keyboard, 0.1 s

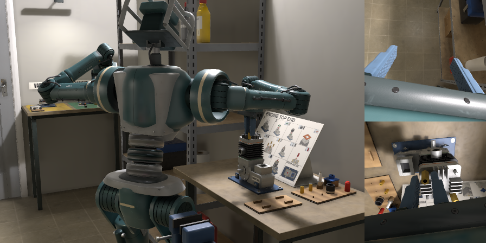R 287 376 1748, 1 100 0, -56 0 83, 21. L -377 190 2025, -17 74 65, 97 0 25, 95. Base. Camera 612, 0 18 98, 100 1 0

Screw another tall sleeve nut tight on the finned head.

R> q12
